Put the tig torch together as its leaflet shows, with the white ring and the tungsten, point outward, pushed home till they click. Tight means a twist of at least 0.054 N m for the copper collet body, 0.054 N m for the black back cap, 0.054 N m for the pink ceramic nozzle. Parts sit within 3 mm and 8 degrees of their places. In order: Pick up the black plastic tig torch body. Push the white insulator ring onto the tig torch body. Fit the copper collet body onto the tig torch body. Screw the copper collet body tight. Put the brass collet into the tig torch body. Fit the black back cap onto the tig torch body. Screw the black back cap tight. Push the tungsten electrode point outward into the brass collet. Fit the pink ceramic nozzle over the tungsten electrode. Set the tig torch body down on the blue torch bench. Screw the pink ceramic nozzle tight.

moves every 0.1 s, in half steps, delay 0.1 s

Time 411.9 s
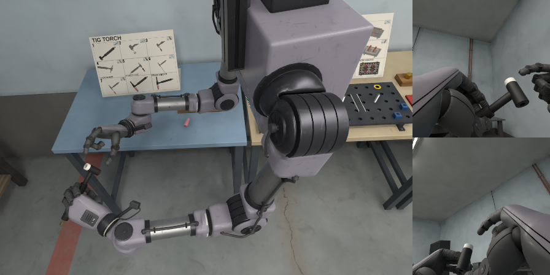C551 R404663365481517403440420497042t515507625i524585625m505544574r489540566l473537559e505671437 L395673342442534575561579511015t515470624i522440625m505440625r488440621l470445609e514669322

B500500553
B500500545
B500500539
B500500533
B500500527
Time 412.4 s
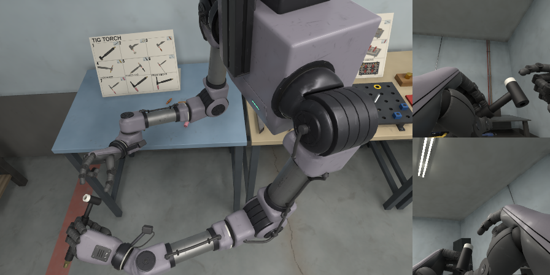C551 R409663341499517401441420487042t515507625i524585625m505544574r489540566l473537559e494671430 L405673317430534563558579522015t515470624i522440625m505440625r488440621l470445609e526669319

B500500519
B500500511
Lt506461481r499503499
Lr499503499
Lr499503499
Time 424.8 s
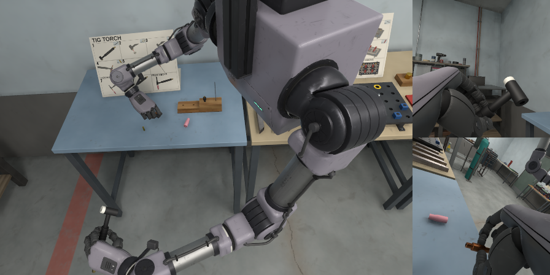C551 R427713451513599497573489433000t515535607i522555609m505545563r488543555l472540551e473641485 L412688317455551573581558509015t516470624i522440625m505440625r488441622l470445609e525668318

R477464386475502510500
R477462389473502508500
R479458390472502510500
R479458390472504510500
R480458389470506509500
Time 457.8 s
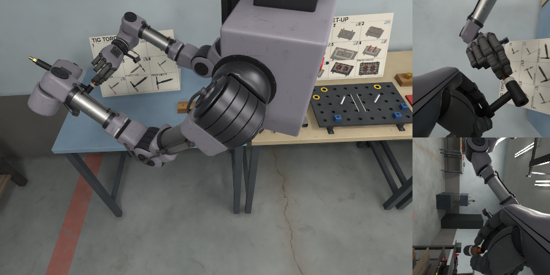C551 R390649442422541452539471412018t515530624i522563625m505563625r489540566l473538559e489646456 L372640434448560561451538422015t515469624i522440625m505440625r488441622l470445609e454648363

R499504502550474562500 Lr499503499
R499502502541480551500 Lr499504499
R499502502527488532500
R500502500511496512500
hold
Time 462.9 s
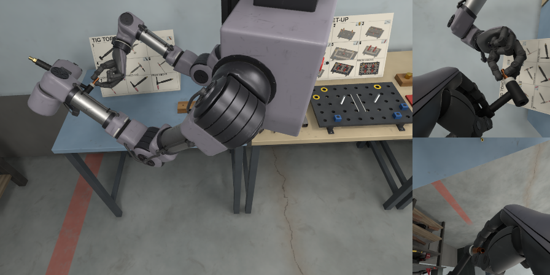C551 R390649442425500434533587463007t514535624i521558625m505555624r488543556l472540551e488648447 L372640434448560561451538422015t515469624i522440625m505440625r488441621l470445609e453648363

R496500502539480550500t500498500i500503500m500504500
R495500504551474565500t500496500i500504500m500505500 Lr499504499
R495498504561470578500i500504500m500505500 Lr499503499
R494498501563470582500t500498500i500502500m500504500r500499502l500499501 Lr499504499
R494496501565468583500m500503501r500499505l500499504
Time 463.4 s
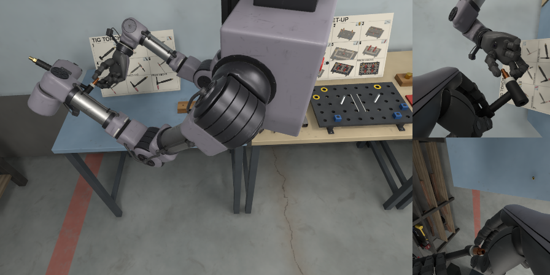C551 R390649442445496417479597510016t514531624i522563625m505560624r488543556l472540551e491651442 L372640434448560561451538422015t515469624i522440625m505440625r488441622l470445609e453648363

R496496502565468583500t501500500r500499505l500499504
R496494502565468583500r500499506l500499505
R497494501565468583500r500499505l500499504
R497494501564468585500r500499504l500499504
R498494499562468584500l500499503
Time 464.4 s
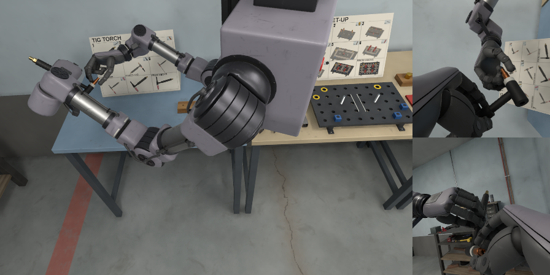C551 R390648441468551420415447500017t515530624i522563625m505562625r489540566l473538560e497655448 L372640434448560561451538422015t515469624i522440625m505440625r488441622l470445609e453648363

R505500496566466585500
R505498496565466583500
R505500496566466585500
R504502498565466583500
R504504498565466583500
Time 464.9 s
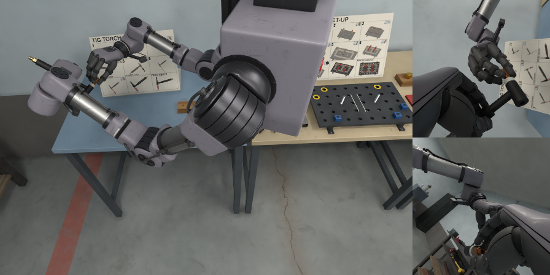C551 R390648441442559444484424437017t515530624i522563625m505562625r489540566l473538560e493650455 L372640434448560561451538422015t515469624i522440625m505440625r488441622l470445609e454648363

R506504499566466582500
R506506499566466582500
R503506499566466585500
R502506501563468580500
R500504500556472571500
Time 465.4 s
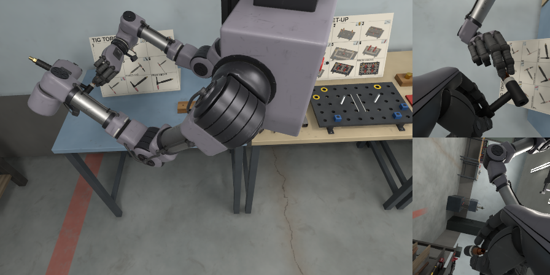C551 R390649441419535452547490413017t515530624i522563625m505562625r489540566l473538560e489646456 L372640434448560561451538422015t515469624i522440625m505440625r488441622l470445609e454648363

R499504502545478556500
R499504502533484541500
R500500500518492519500
hold
R498500499500500500500
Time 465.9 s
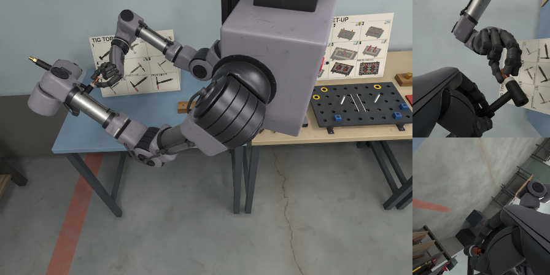C551 R390649441417519448555537425017t515530624i522563625m505562625r489540566l473538560e488646452 L372640434448560561451538422015t515469624i522440625m505440625r488441622l470445609e453648363

hold
hold
R499500502t500502500i500498500m500499500
Rt500505500i500495500m500495500
R500500500498500496500t500505500i500495500
R500498500496502492500t500505500i499494500m500495500
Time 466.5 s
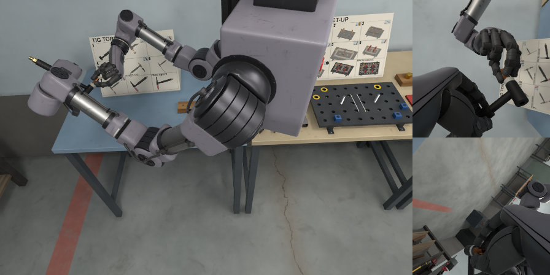C551 R390649441417519448555536425012t515533624i522560626m505560625r489540566l473538560e487646452 L372640434448560561451538422015t515469624i522440625m505440625r488441622l470445609e453648363

R500498500488506485500t500505500i499494500m500495500
R500498500480510475500t500500499i500499500m500495500
R500496500472516462500t500503499i500497499m500499500
R498494499461520450500t501509497i500496498m500498498r500500499l500500499
R498494499449526435500t502512497i500494498m500497498r500500497l500500497
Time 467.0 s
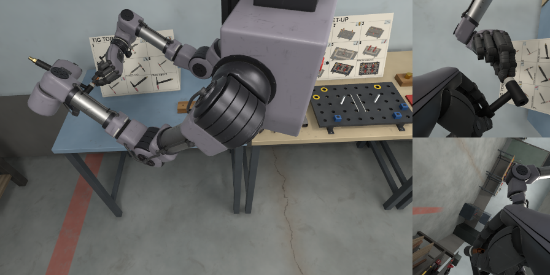C551 R390649441418530451553507415006t515535624i521557626m505556626r489540566l473538560e487646454 L372640434448560561451538422015t515469624i522440625m505440625r488441622l470445609e453648363

R497494501440532424500m500496498
R497496501434534415500t502511497i499493498m500495498r500500497
R497496501434534418500t502512496m500494497r500500497l500500498
R494496501439532422500t502513496i499492497l500500498
R496498502445528430500r500500497l500500498
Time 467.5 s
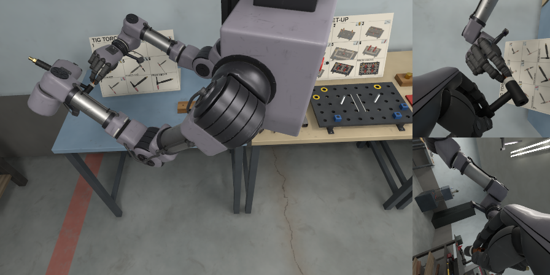C551 R390649441437557448502433425004t515537624i521556626m505556625r489540562l473538556e490648457 L372640434448560561451538422015t515469624i522440625m505440625r488441622l470445609e453648362

R496498502455524444500l500500498
R497500501465518458500t502512496i500494498r500501497l500501498
R498500499481510478500t501510497m500495498r500501497l500501498
Rt501509497i500495498m500496498l500501498
Rr500501498
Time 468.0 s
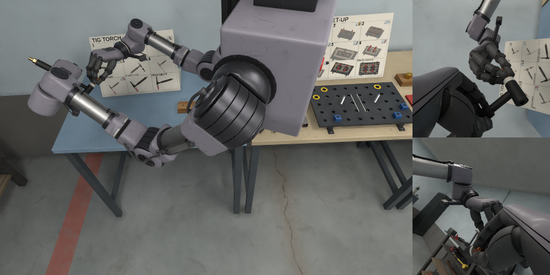C551 R390648441451561437462420453004t515536624i521556626m505556625r488541557l473539553e494651455 L372640434448560561451538422015t516470624i522440625m505440625r488441622l470445609e453648362

Rl500501499
Rt501507498i500496499m500497499
R500500500503498502500t500502500i500499500m500499500
R500500500507496507500t500499500i500501500m500501500r500499501l500499501
R500500500511494512500
R502500501516492520500i500501500m500502500
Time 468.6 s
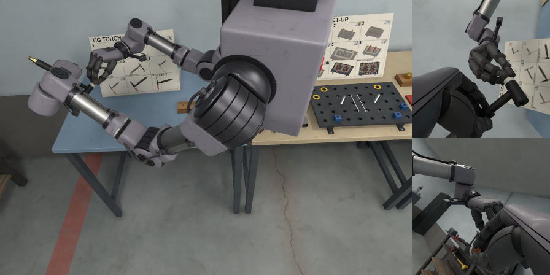C551 R390648441450561439466421449007t515535625i521557626m505556625r488542556l473539552e494651455 L372640434448560561451538422015t515469624i522440625m505440625r488441622l470445609e453648362

R503500499524488533500t500499500i500501500
R503502499533482544500t500497500i500503500m500503500
R503502499542476556500t500495500i501506500m500505500r500500503l500500502
R503502499549470568500i500504500r500499505l500499504
R503504499549468571500t500499500r500499506l500499505
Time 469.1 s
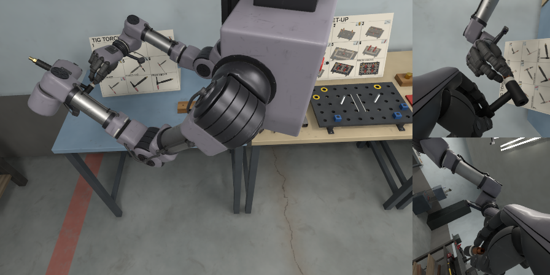C551 R390649441435555447507435424016t515531625i522562626m505561625r488541558l473538553e491648457 L372640434448560561451538422015t515469624i522440625m505440625r488441622l470445609e454648363

R500504500548464572500r500499506l500499504
R500506500545462566500l500500503
R501504503541464558500
R501502503532470545500r500500501 Lr499504499
R498500503526478534500l500500501 Lr499504499
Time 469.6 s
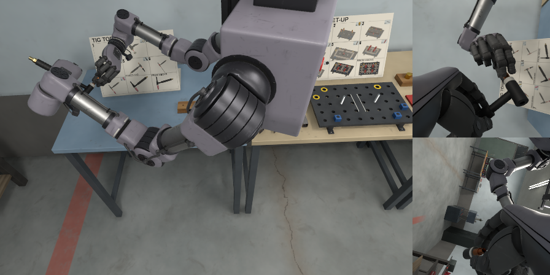C551 R390649441425533442559492420017t515531625i522563626m505563625r489540565l473538559e484641458 L372640434448560561451538422015t515469624i522440625m505440625r488441622l470445609e454648363

R497500501515488517500 Lr499504498
Lr499505498
R500500500 Lr499504498
Lr499503499
Rt500503500i500497500m500498500 Lr499503499
Rt500506500i499494500m500495500
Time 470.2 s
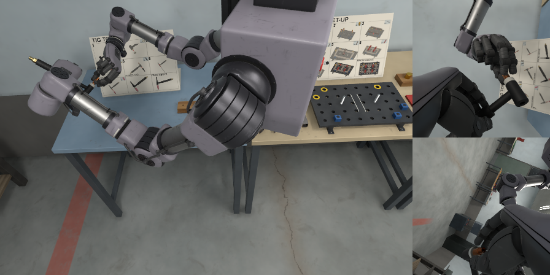C551 R390649442427530439565506425017t515531625i522563626m505563625r489540566l473538560e482638458 L372640434448560561451538422015t515469624i522440625m505440625r488441621l470445609e454648363

Rt500506500i499494500m500495500 Lr499504499
Rt500506500i499493500m500495500 Lr499504499
Rt500506500i499493500m500495500
Rt500501499i500498499m500495500
Rt501509497i499493497m500497498
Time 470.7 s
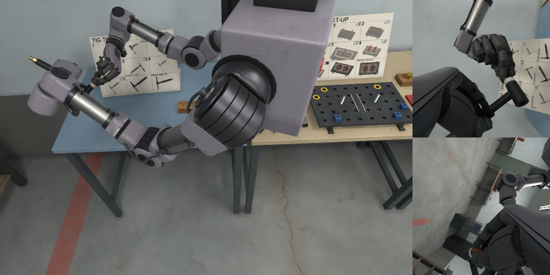C551 R390649442427530439565506424005t514536626i521556627m505556626r489540566l473538560e482638458 L372640434448560561451538422015t515470624i522440625m505440625r488441622l470445609e453648362

Rt503523490i499487494m500492494r500501498l500500498
Rt505535484i499482493m500487492r500500497
Rt504528488i499485494m500489494r500500497l500500497
Rt504526489m500488494r500500497
Rr500500497l500500498
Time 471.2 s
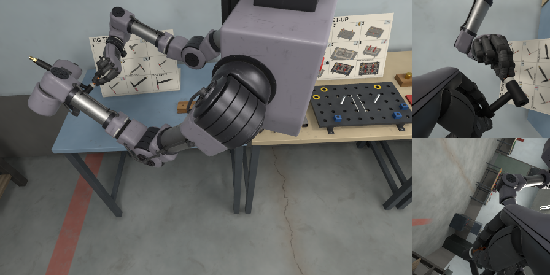C551 R390649441427530439565506425002t514538624i521555626m505556625r489540563l473538557e482638458 L372640434448560561451538422015t515470624i522440625m505440625r488441622l470445609e453648363

Rr500500497l500500498
hold
Rr500501497l500500498
R500500500498502499500
R500500500492506490500r500501498l500501498
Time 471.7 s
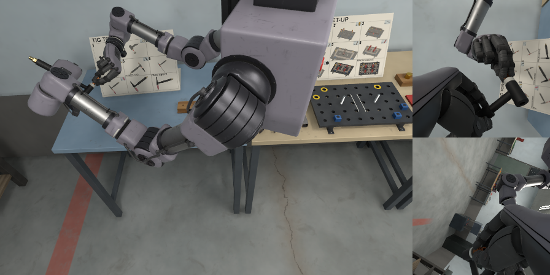C551 R390649441427530439565506425002t514538624i521555626m505556625r488541558l473538554e482638458 L372640434448560561451538422015t515469624i522440625m505440625r488441622l470445609e453648362

R500500500486508481500
R500498500484510477500r500501499l500501498
R500498500482510476500
R500500500482510476500
R499500502483510479500r500501499l500501499
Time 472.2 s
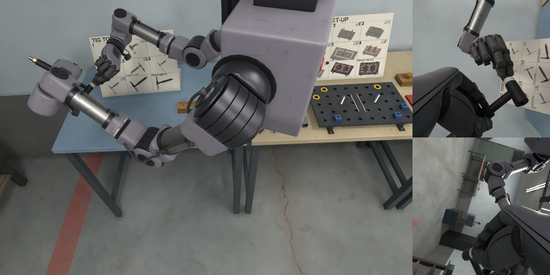C551 R390649441428535440558483420002t514538624i521554626m505556625r488542556l473539552e482638459 L372640434448560561451538422015t515470624i522440625m505440625r488441622l470445609e453648362

R499500502487508484500
R500500500491506489500
R500500500494504491500
R500500500496504492500
R500498500496504492500
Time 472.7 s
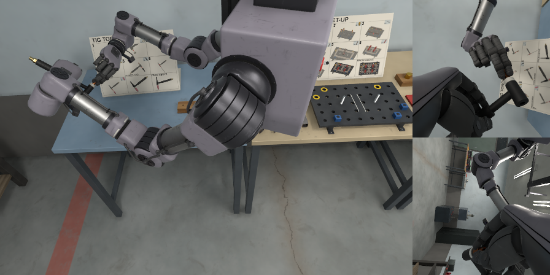C551 R390649441430538440550468420002t514538624i521554626m505556625r488543556l472540551e484639460 L372640434448560561451538422015t515469624i522440625m505440625r488441622l470445609e453648362

R500498500494504491500
R497498501488506485500
R497500501483510479500
R500500500481510478500
R500500500482510476500
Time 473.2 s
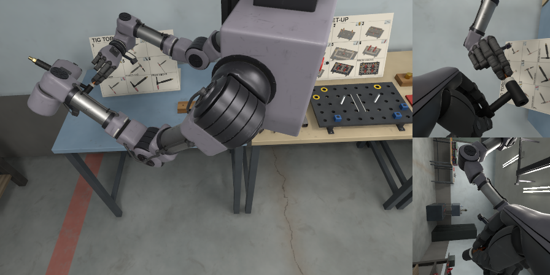C551 R390649441432541440540452422002t514538624i521554626m505556625r488543556l472540551e485640461 L372640434448560561451538422015t515470624i522440625m505440625r488441622l470445609e453648362

R499498502482510476500
R497498501482510476500
R498500499482510476500t506526489l500501500
R500500500481510478500
R500498500481512478500
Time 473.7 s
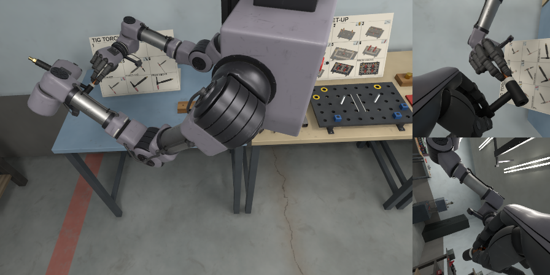C551 R390649441436545438520432430002t514538624i521554626m505556625r488543556l472540551e488643461 L372640434448560561451538422015t515470624i522440625m505440625r488441622l470445609e453648362

R497498501482512476500
R497500501482510476500
R497500501482510476500t505528487i499485493m500486493
R500500500482510476500t506531485i499483493m500485492
R498500499482510476500t507535482i499482491m500483490
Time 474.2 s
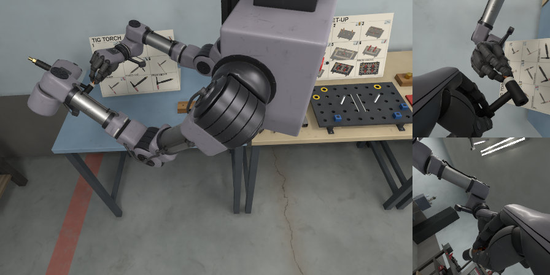C551 R390649441440548436497419442002t513538624i521554626m505556625r488543556l472541551e491647460 L372640434448560561451538422015t515470624i522440625m505440625r488441622l470445609e453648362

R497500501480510475500t508536481i499482491m500482490
R497500501482510476500
R498500499488508482500t510537481i499484493
R498500499492506490500
R499500502494504491500
